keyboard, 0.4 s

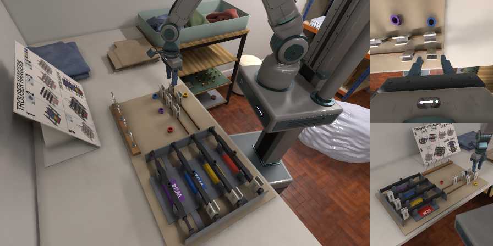R -39 552 755, 0 100 0, -48 1 88, 48. Base. Camera 647, 3 75 66, 100 -4 0

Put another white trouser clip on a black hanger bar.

> a1 f19 w1
